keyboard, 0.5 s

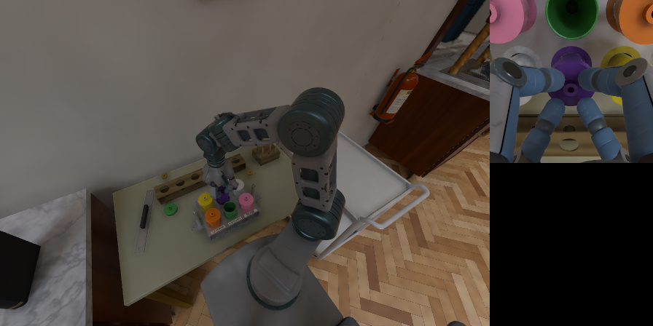R -92 619 403, 0 100 0, -96 0 28, 25, tips 0 -23 156, 23 0 157, 0 22 157, -23 0 157. Base. Camera 752, 0 76 65, 100 0 0

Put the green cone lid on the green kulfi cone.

> a18 r19 s2 z39 thumb 0 -20 0 index 18 0 0 middle 0 20 0 ring -19 0 0
